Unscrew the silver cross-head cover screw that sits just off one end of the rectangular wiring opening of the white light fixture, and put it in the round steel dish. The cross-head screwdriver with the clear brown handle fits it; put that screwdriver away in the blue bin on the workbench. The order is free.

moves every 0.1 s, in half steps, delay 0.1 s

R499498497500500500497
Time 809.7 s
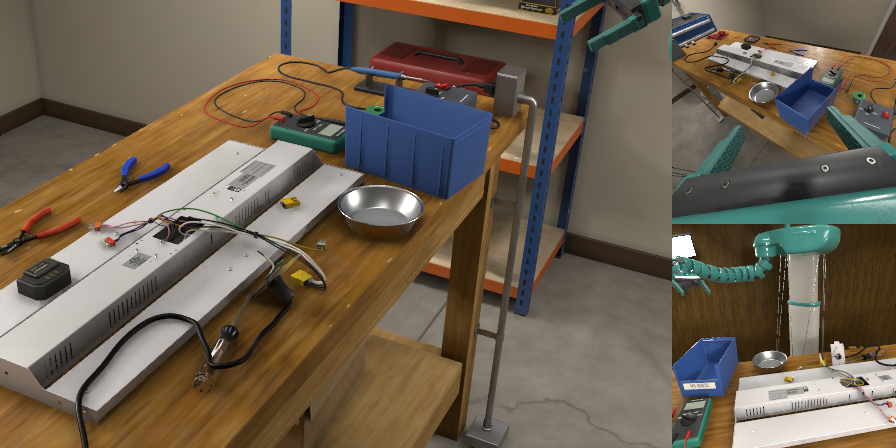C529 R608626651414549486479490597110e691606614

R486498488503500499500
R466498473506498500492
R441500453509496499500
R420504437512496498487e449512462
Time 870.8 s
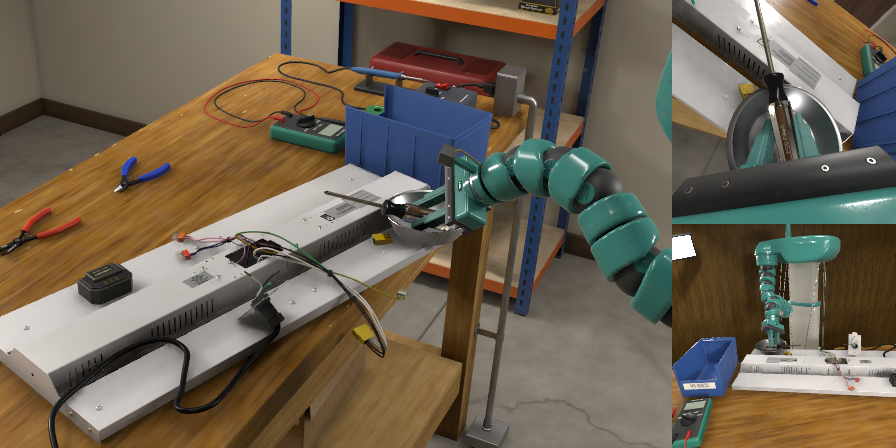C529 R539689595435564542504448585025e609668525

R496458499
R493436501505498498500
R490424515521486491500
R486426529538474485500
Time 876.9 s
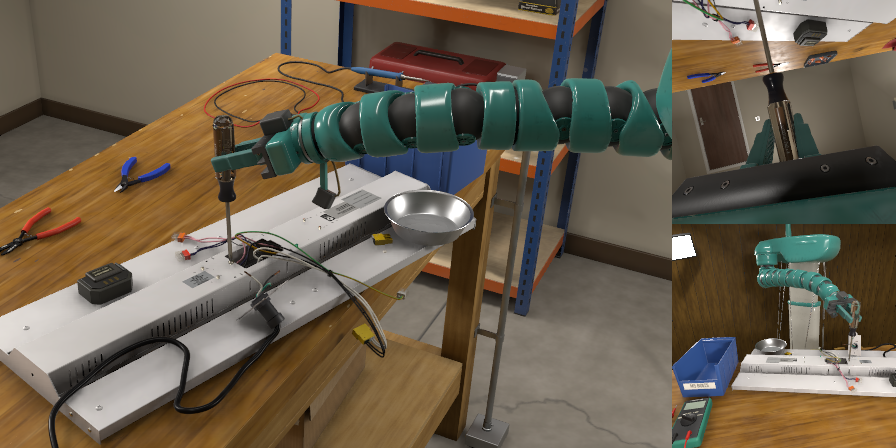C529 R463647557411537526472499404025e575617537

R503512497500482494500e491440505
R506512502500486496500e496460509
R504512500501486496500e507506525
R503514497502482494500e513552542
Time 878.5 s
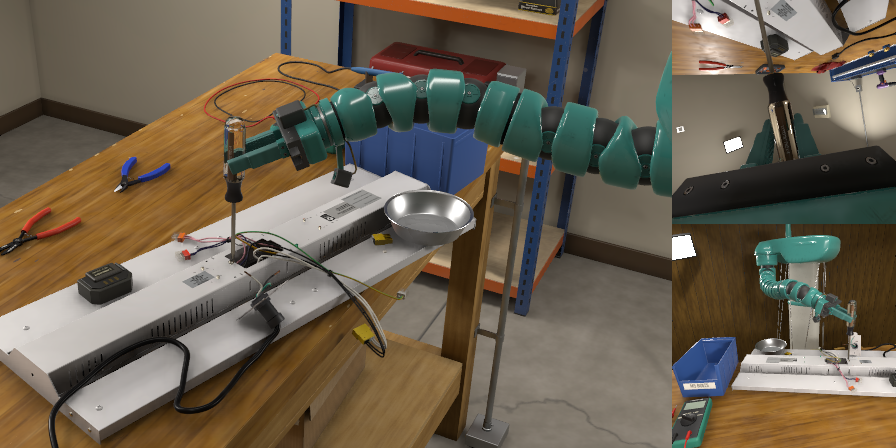C529 R467647556408532477525502403025e579632555

R507510492505482504500
R505510493504490501500
R502510494502496501500
hold
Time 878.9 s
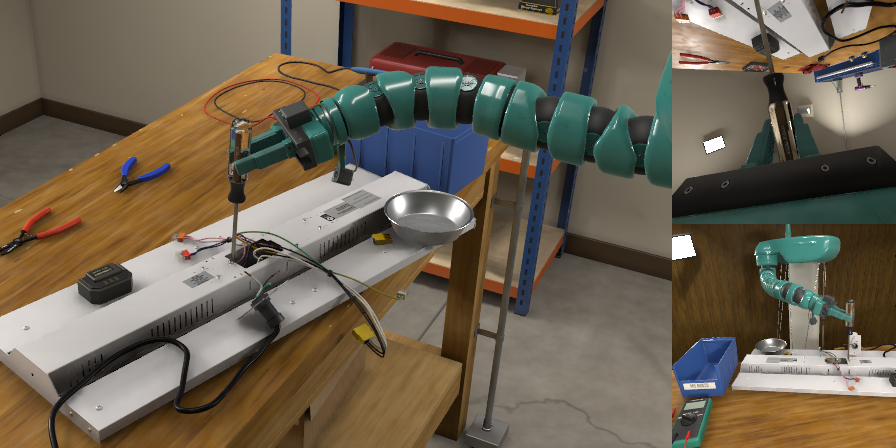C529 R468647555410529468535504406025e579629559

hold
R500508496
R501504496
R501496496
R501490498501502498500
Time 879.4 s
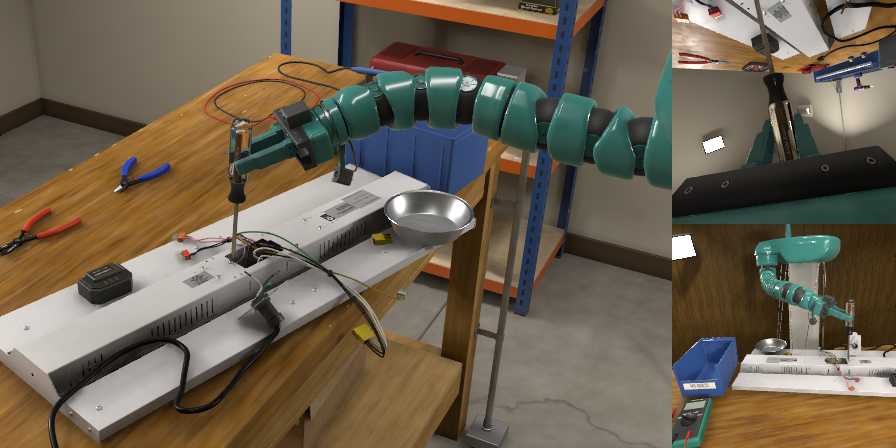C529 R468647555410529467535505407025e579630559

R492490499500516494500
R484494502497532490500
R483496500495540491500
R486496503497546492500e489530431
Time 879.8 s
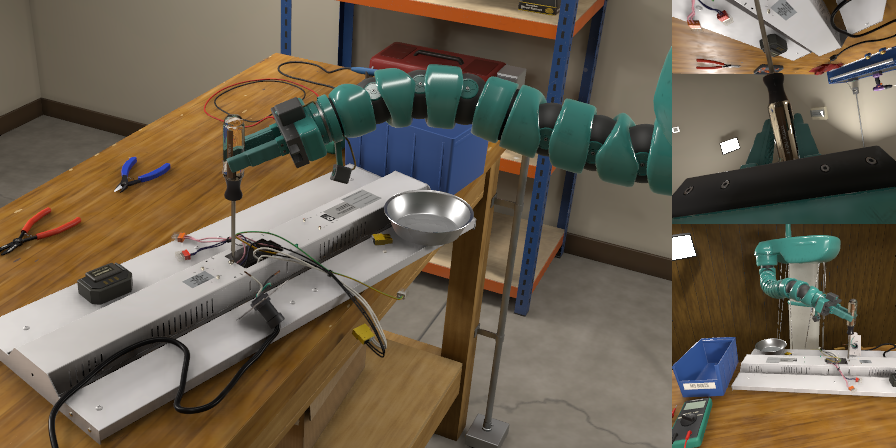C529 R465646555408534480522502402025e578630555

R490496504499548493500
R491498505500552496500
R496500505499556497500e476514404
R503500503501560498500
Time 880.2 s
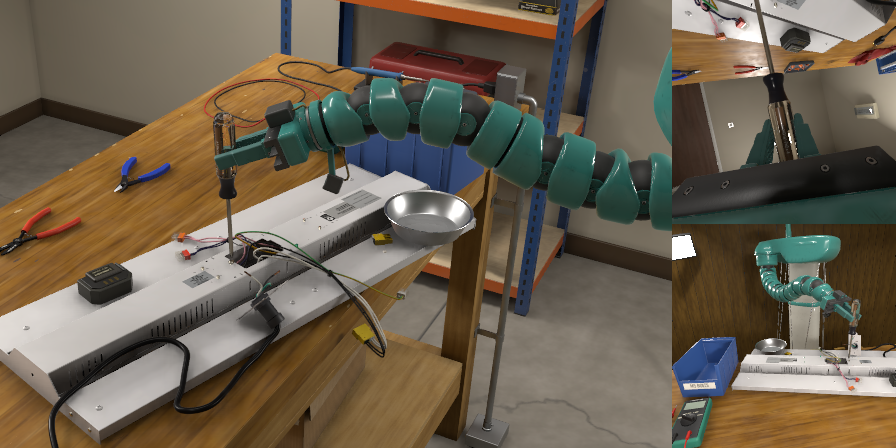C529 R463646557408538512487500401025e575636540

R510496502503562503500e475496397
R518494499503564508500e479490397
R520494497502560512500e474474403
R523494496501552513500e477466413
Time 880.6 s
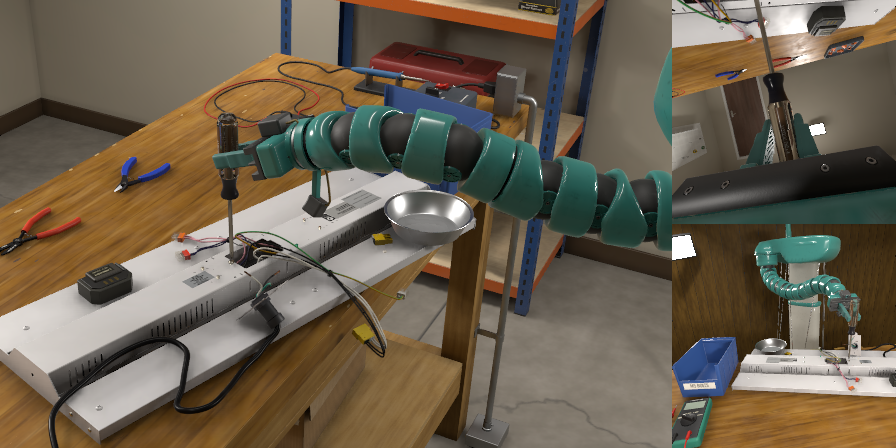C529 R465646557421535550446499416025e570635519

R523498496502542512500e482456439
R517498496501526509500e487464467
Re495478485
R505496498
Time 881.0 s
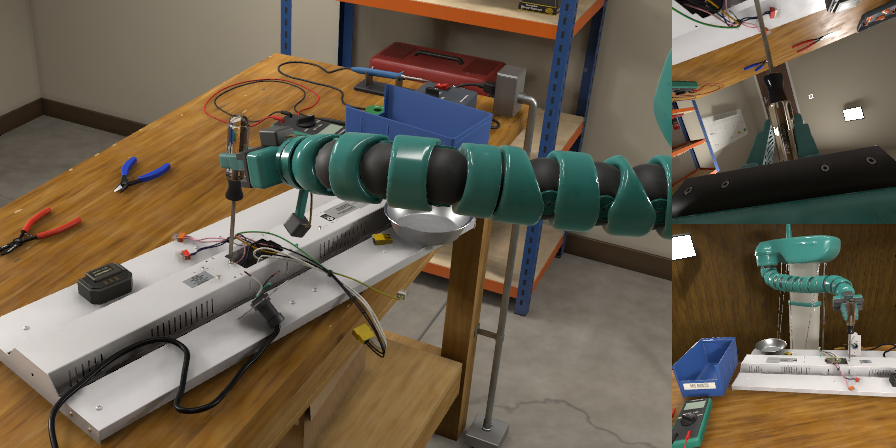C529 R468646557433529569427495432025e566628506

hold
hold
R504500501
R504504501
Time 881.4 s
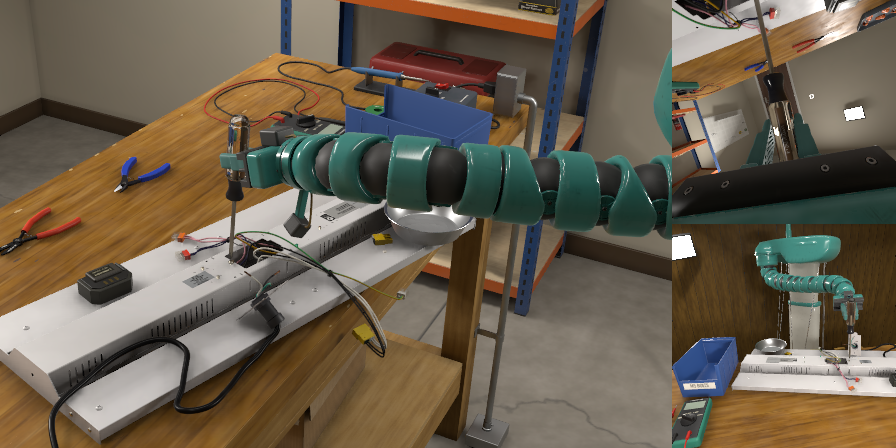C529 R468645557434530569427495432025e566628506

R504508501
R504512500
R500510500501494498500
R496510500500488494500
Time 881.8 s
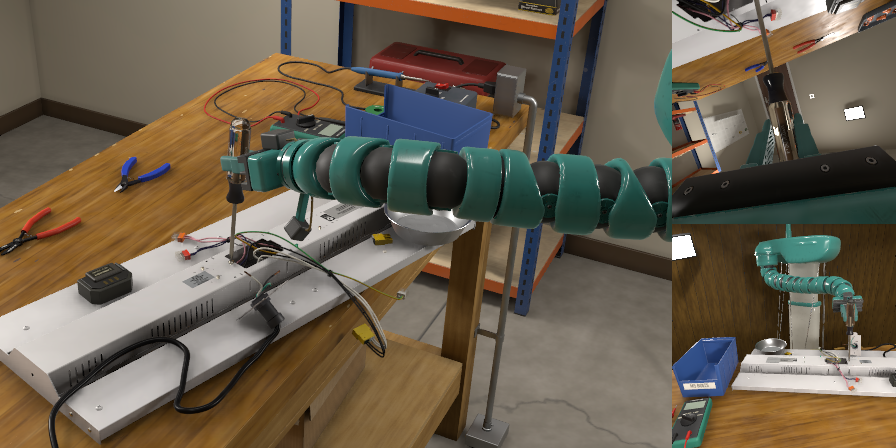C529 R468647557433529568428495431025e566629506

R491510501499480491500
R491510501499476491500
R490510503501474492500
R489510500501472492500
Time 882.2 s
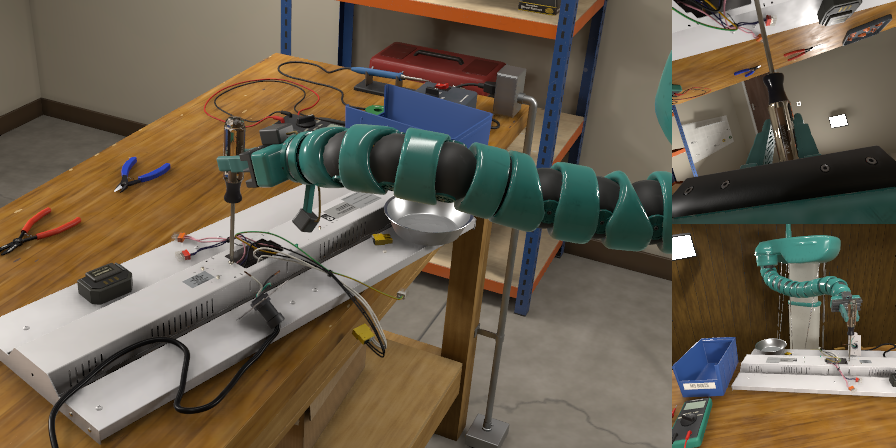C529 R466647557426533558438497422025e568634511

R491510501501472492500
R492510499500472494500
R494510500500474494500
R496510500500476496500
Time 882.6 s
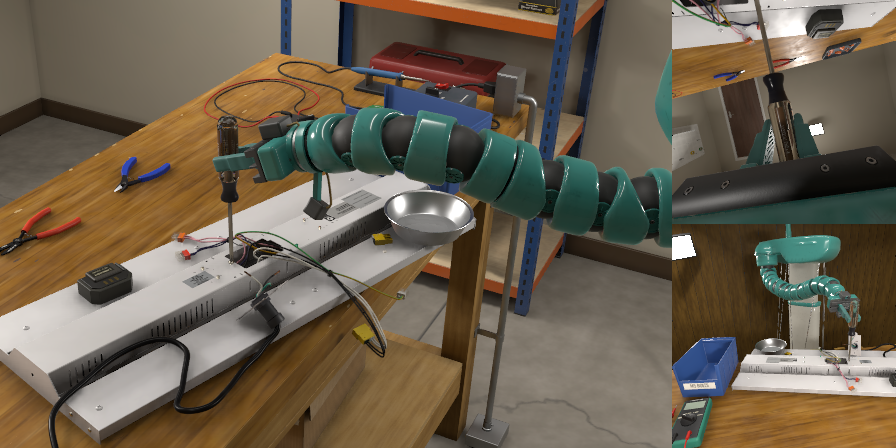C529 R464647557417537542454499411025e571636521

R497508501501478496500e510504539
R498508499501480496500
R497510497501482496500
R499510497501482498500
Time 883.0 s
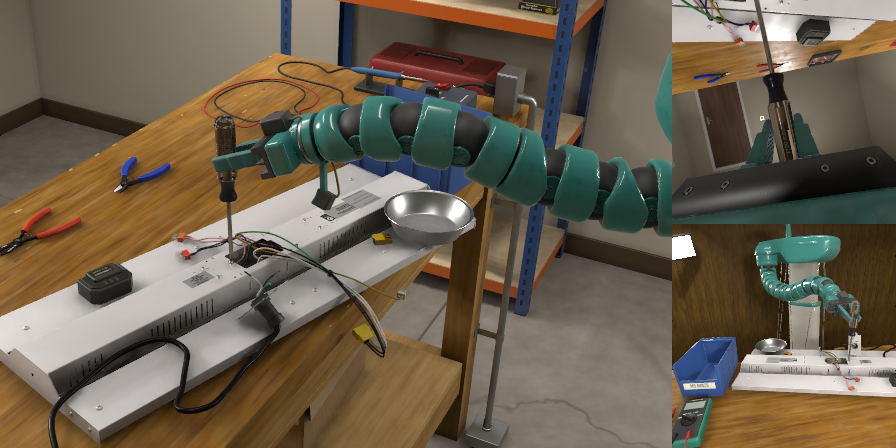C529 R463647557412538530468500405025e573636529

R499510497501480498500
R501510498501480498500
R501508498501482498500
R501508496501482498500
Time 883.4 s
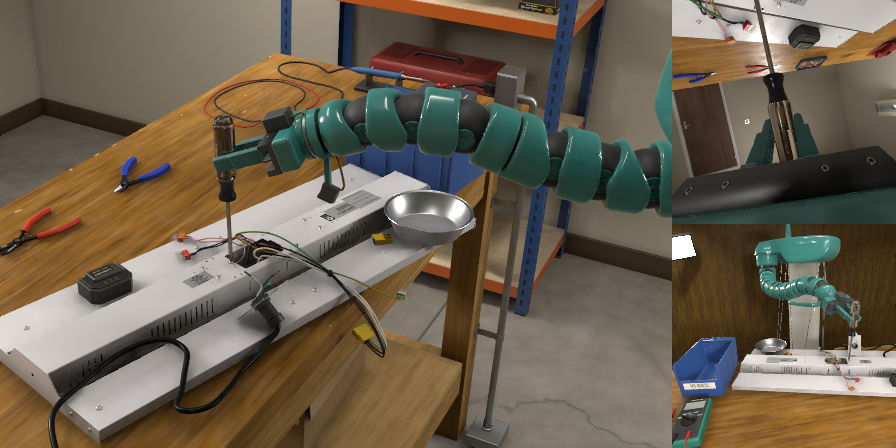C529 R463647557409538518481499402025e575633537

R502508494501482498500
R504510495501482498500
R506510496501482496500
R507510499501482496500e504492527
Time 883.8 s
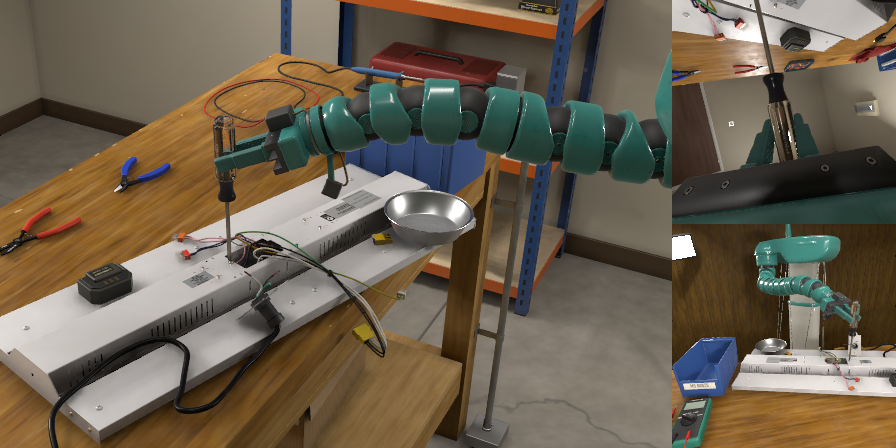C529 R463647557407536506493499400025e578627545

R507510499501482498500e502516522
R508510497503482499500e499526519
R507510492504480500500e498522516
R507510492504480501500
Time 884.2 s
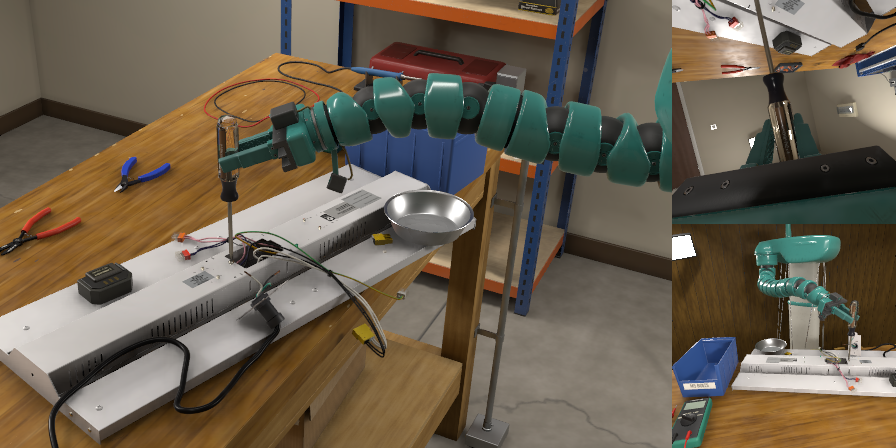C529 R464647557406535494506499400025e579629550

R507510492504478501500
R507510492504478501500
R510510491505476504500
R513510490505474504500
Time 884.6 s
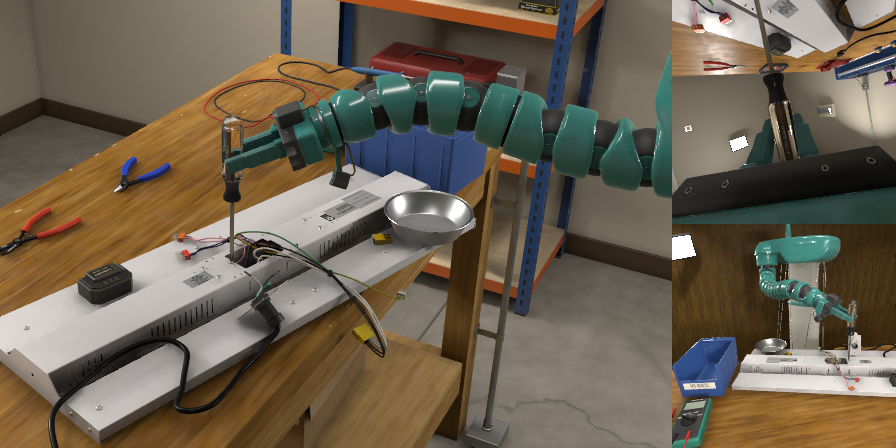C529 R466646556407532481521501402025e579632554

R512512492505476504500
R509510493504482501500
R505510493504490500500
R504510495503496499500
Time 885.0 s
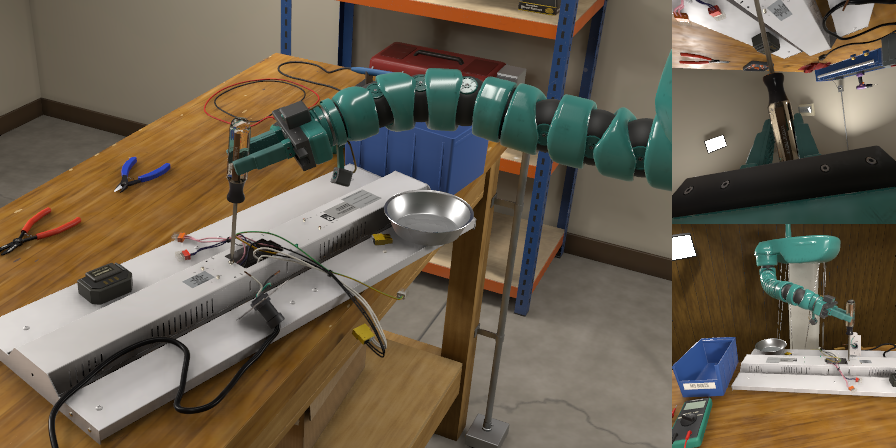C529 R468647555410528468535505406025e579630558

hold
hold
hold
R501508498
R503504499
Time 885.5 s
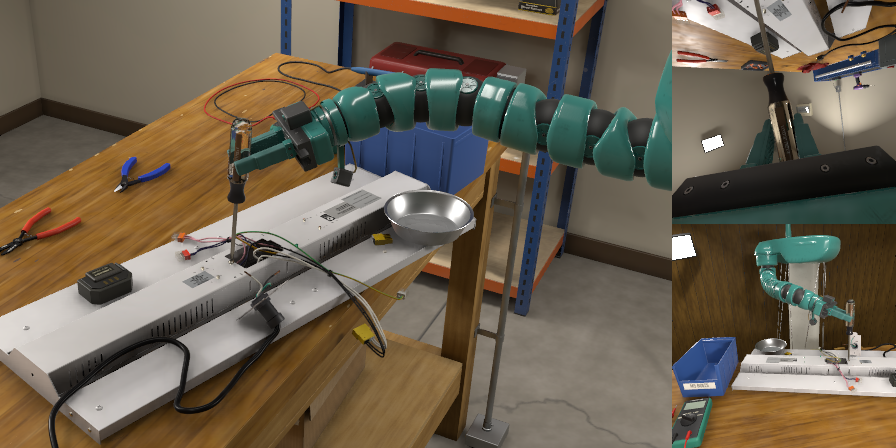C529 R468647555410528467536505407025e579630559

R503496499
R501490498501502496500
R492490499499516493500
R485494500497532490500
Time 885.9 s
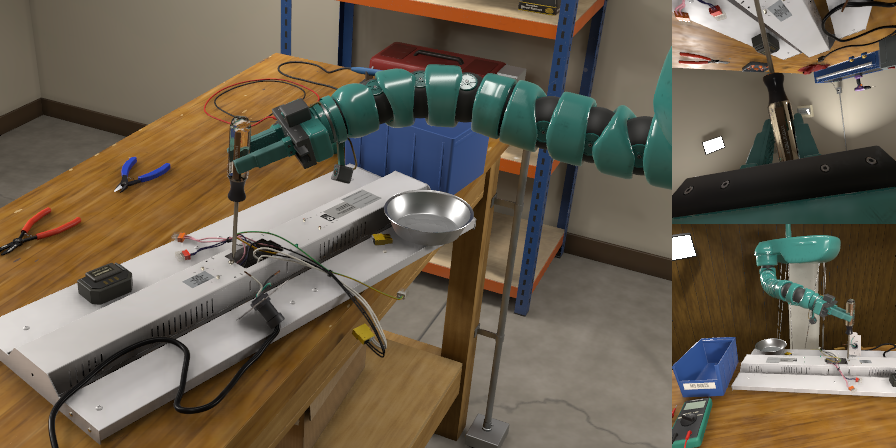C529 R468646555410530469534505406025e579629559

R485498500496542490500
R486496503497546492500e490532429
R489496506499550493500e479528418
R491498505498554495500e478522409
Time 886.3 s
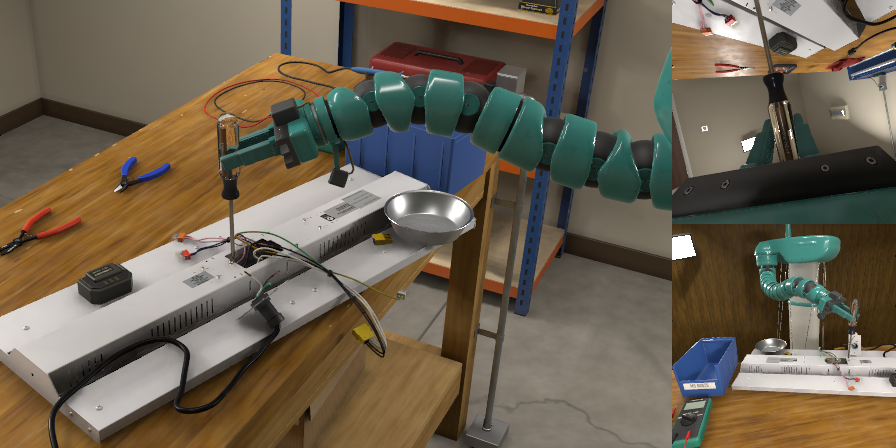C529 R464645556407537495505501400025e577633549

R498498506499558497500e475514401
R502500505502560501500e474506399
R510498502503562503500
R517498500501564507500e475490395
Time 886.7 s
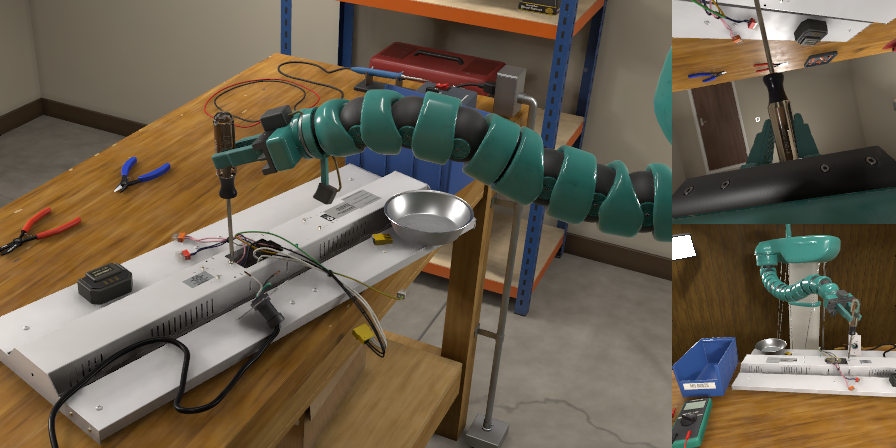C529 R463645558413538532465500406025e573636530

R522498498502562512500e475476406
R525496497503552514500e480466412
R524496495502540512500e482456432
R517498494500522506500e491470464
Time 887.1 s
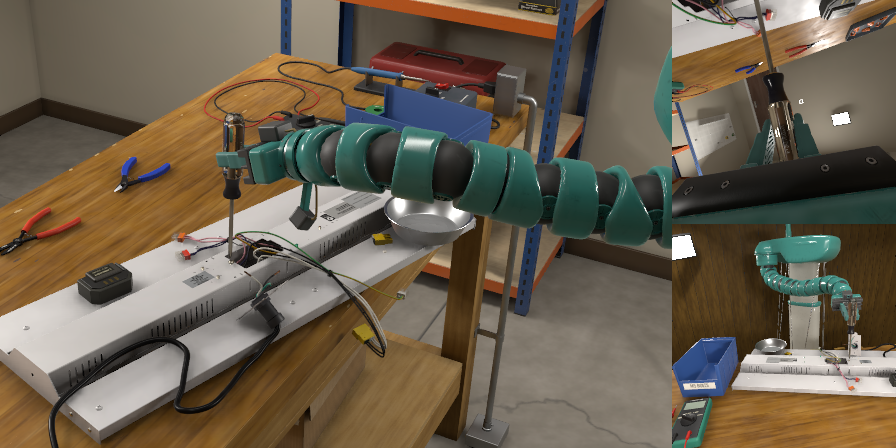C529 R467645557430531564432497427025e567632510

R509498499499508502500e496484490
hold
hold
hold
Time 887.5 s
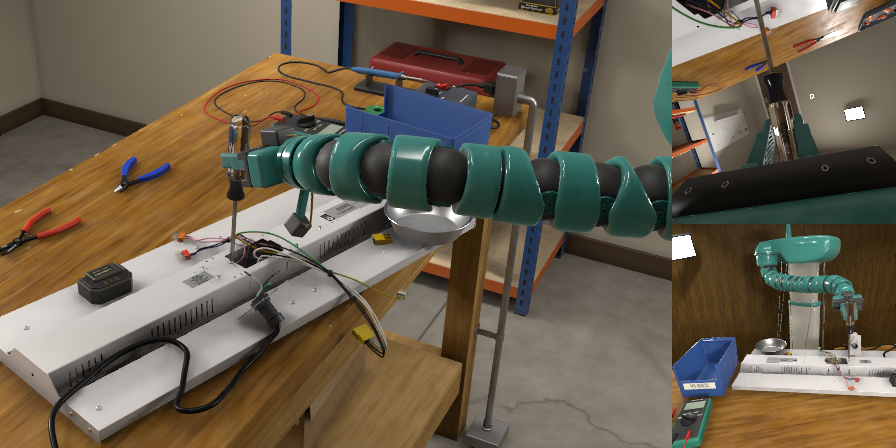C529 R468645557434530569427495432025e566628506

hold
R503500499
R503504499
R503508497
R503512497
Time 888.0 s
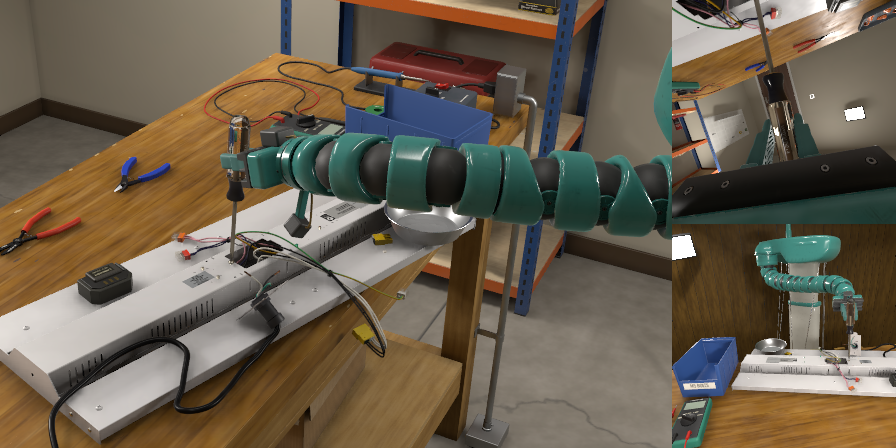C529 R468646557434530569427495432025e566628506

R500510500501494498500
R496508500500488496500
R491510501499480491500
R489510500499476491500
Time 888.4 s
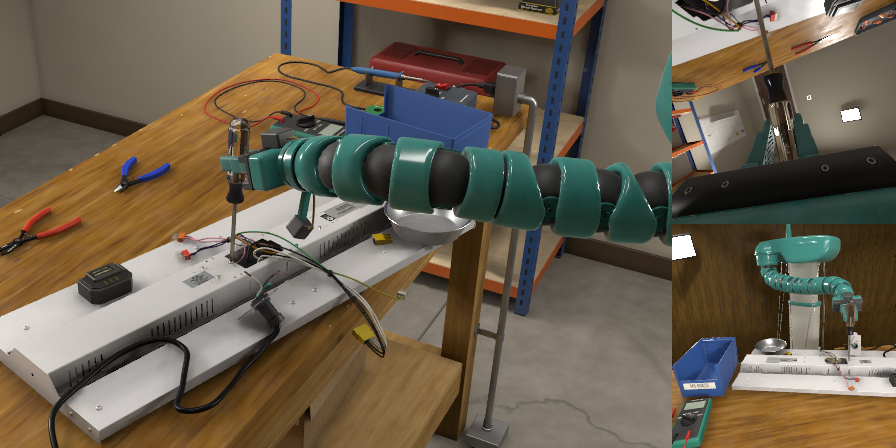C529 R468647557431530566430496429025e567631507

R488510502501474492500
R488510502501472492500
R490510503500472494500
R493510501500472494500
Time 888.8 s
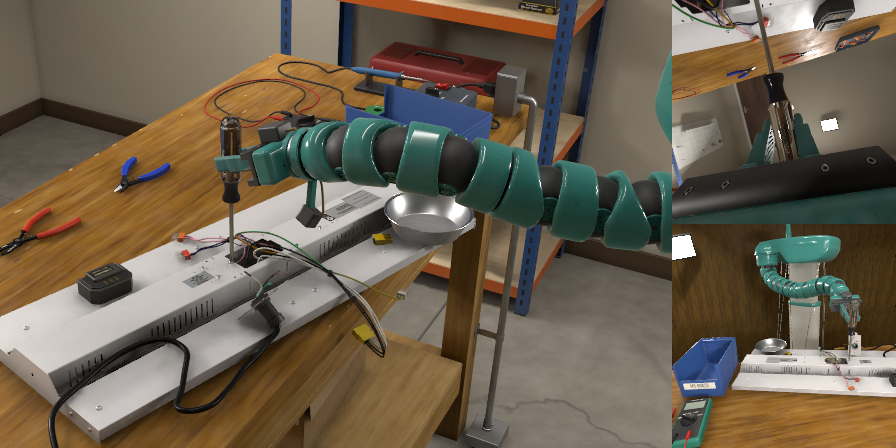C529 R465647557422535552444499417025e569635515

R496510500500474496500
R497508501500476496500
R497508501501478496500e511506537
R498508499501480496500
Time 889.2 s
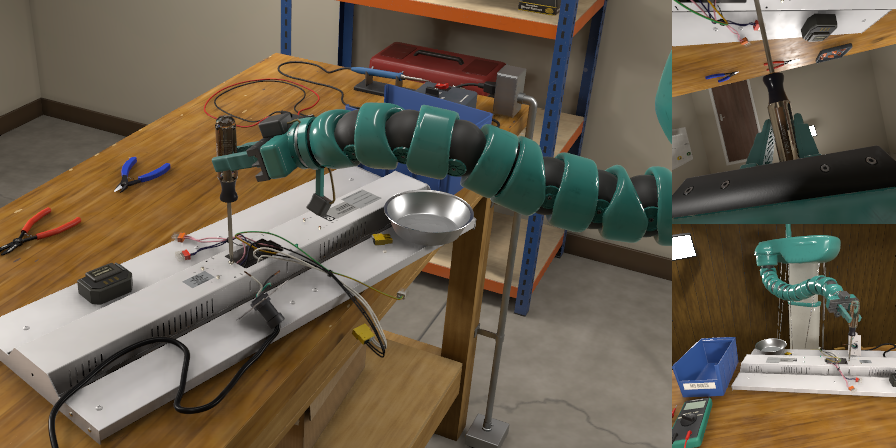C529 R464647557415537537460499408025e572636525

R498508499501482498500
R500508500501482498500
R501510498501482498500
R501510498501482498500
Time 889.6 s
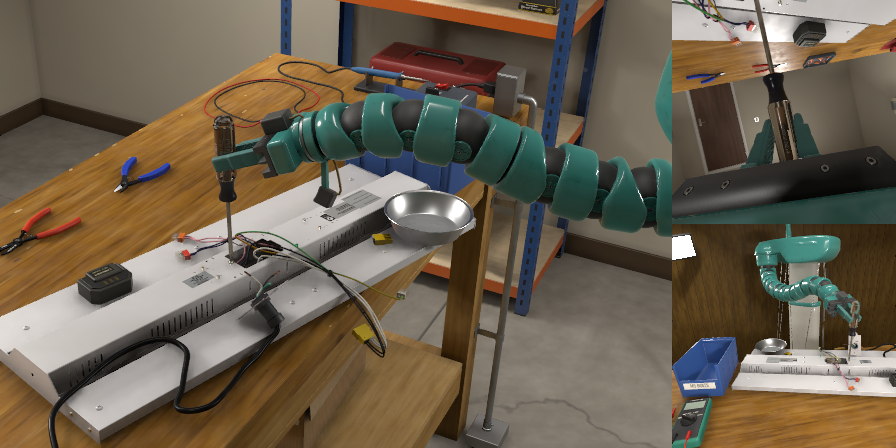C529 R463647557411538525473499404025e574636532

R501510498501482496500
R501508498501482496500
R503508497501482498500
R505508498501482498500
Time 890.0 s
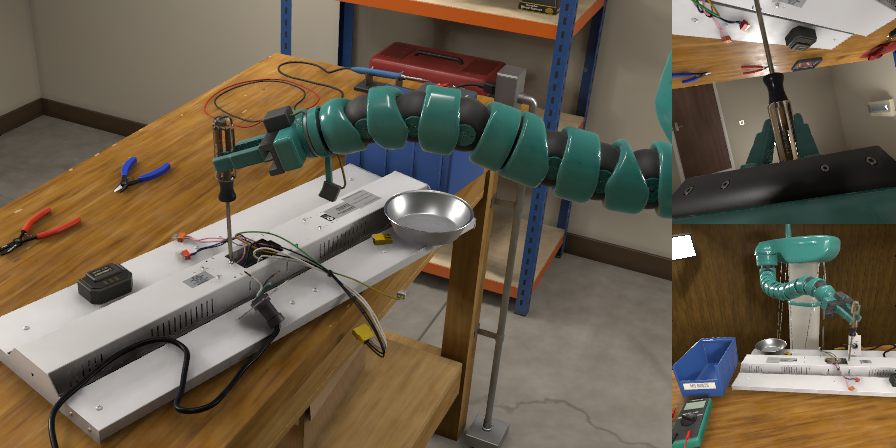C529 R463647557408538514485499401025e576633540

R506510496501480498500
R506510496501482498500
R507510499501482498500
R506510496503482499500
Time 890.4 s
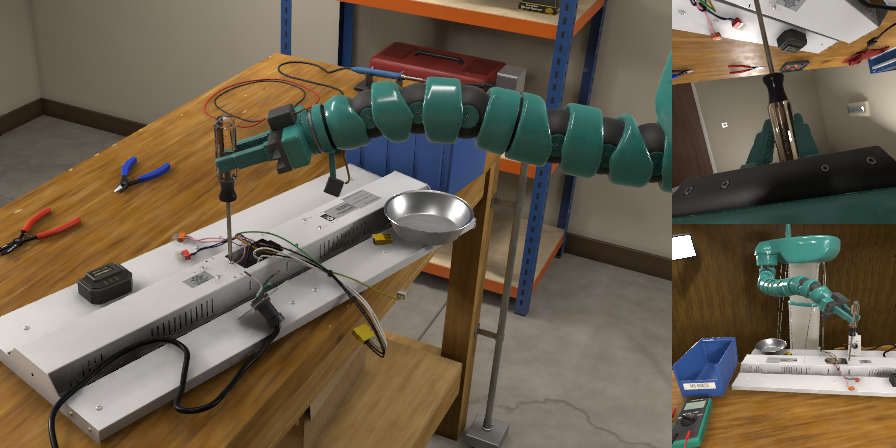C529 R463646557407536502498499400025e578629547

R508510497503482499500
R509510495504480500500
R509510495504478501500
R510510496504476501500
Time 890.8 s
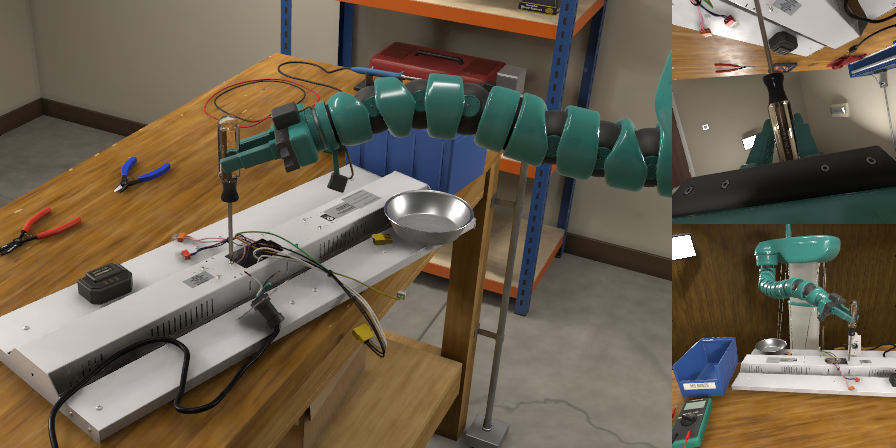C529 R464646556406534490511500401025e579632552

R511510494506476502500
R512510492506476502500
R511512494506478502500
R510510496506482502500
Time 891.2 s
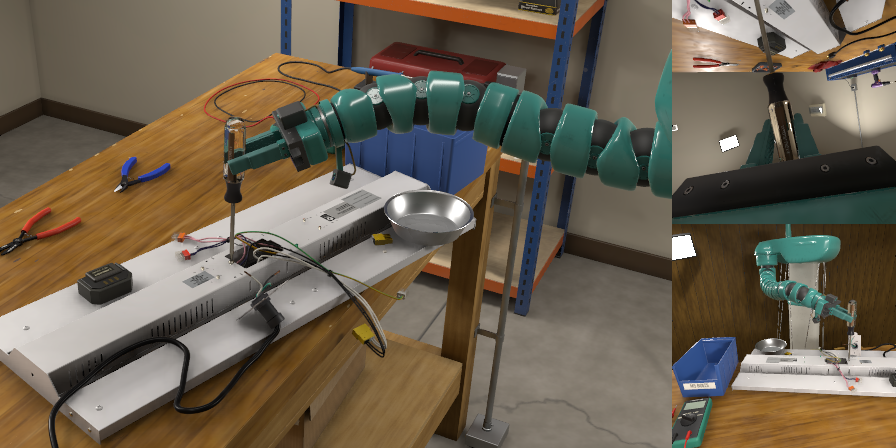C529 R466646555408530474528503404025e579632556

R508510497504490501500
R503510497503496499500
hold
R501510498
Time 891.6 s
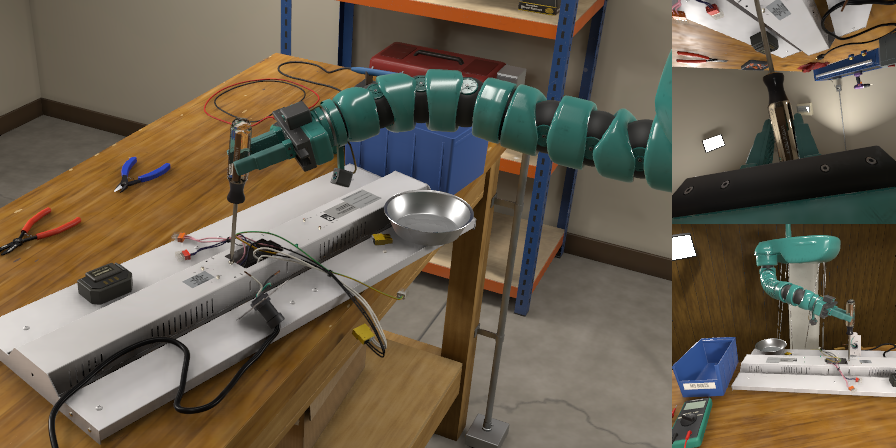C529 R468646555410528467535505407025e579630559

hold
R502508501
R504506500
R504500500
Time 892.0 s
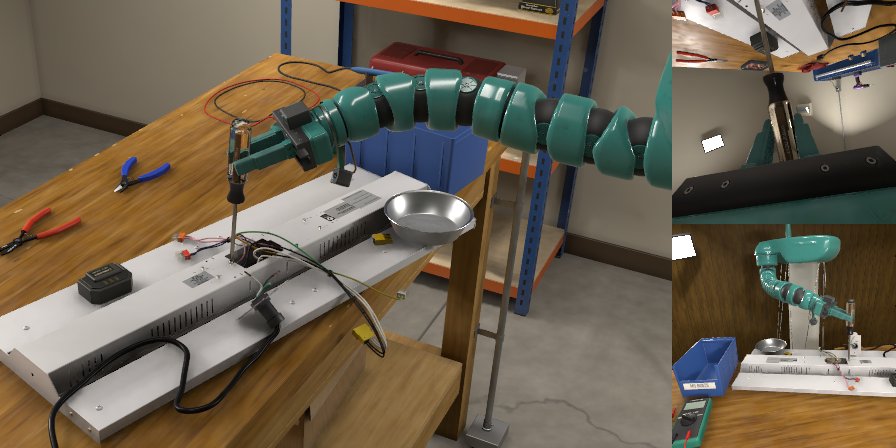C529 R468646555410528467536505407025e579630559

R504492500
R497490501500508494500
R487492501497524490500
R482498501496538490500
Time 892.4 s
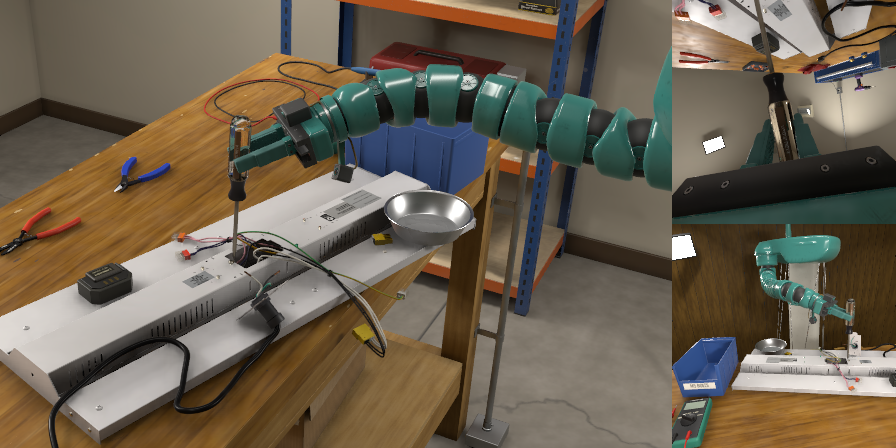C529 R468645555410530469534504406025e579629558

R485498500497546492500
R487494506499548493500
R489492506498550495500
R494500504500556496500
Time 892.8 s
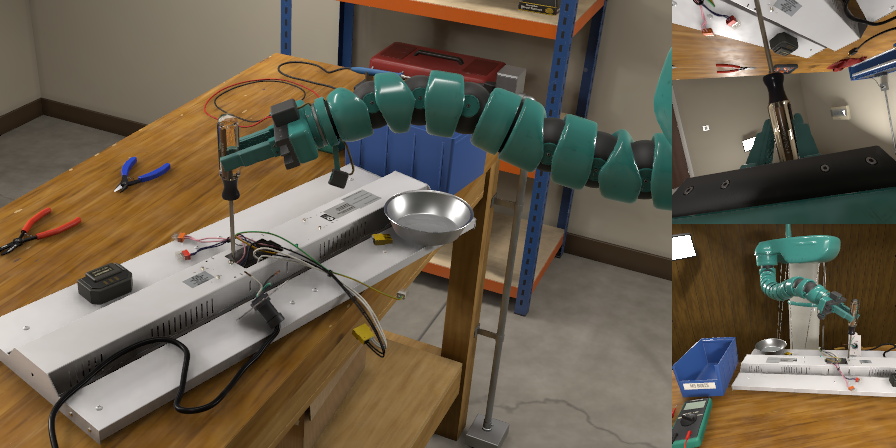C529 R464645556407537496505501400025e577633547

R500500504501560498500e474514394
R507498503501562503500e478502400
R514496503501562507500e480494401
R520496499503562510500e475484397
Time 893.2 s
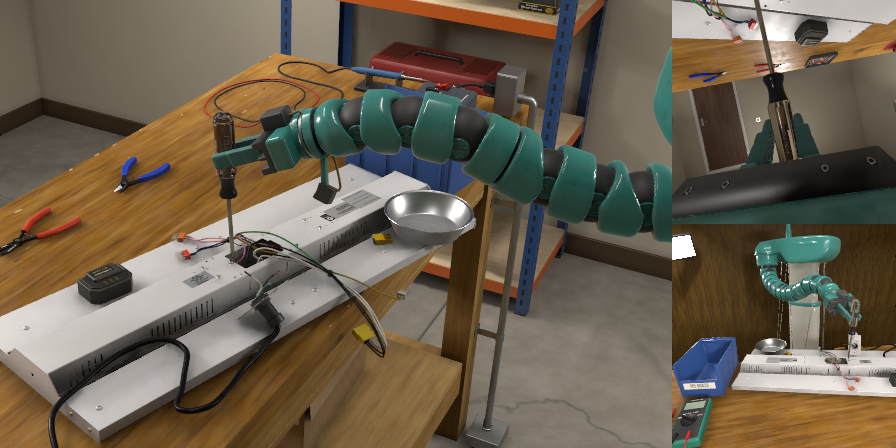C529 R463645558414538533465500406025e572636527

R523496496504556512500e476476404
R523494496501546513500e481462425
R520498497501532509500e487458452
R514496497500516504500
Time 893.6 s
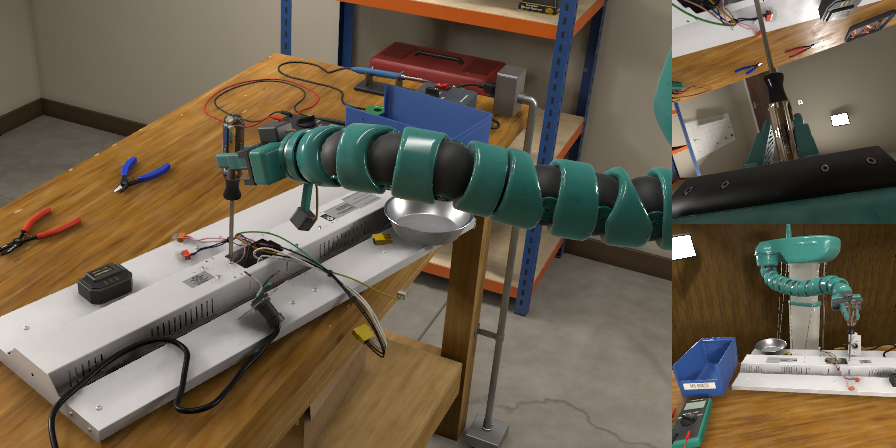C529 R467645558430531564432497427025e567631509

hold
hold
hold
R503500499
